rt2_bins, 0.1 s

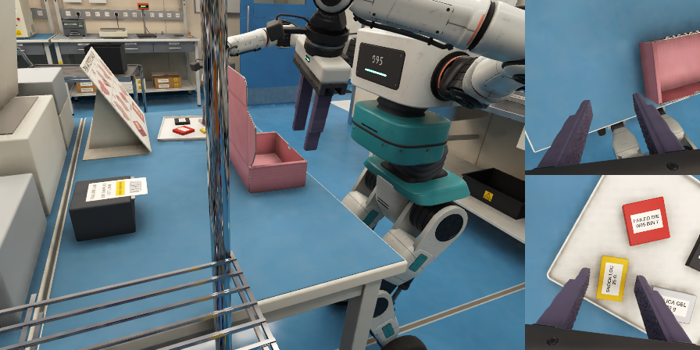R 552 -356 31, 16 4 -99, 24 -97 0, 61. L 465 252 202, -1 -26 -97, -3 -96 26, 56. Base. Camera 746 837 431, -28 -85 -45, -95 30 3

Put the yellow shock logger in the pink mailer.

0 128 128 127 128 128 128 133 128 128 128 128 128 128 143 128 128 128
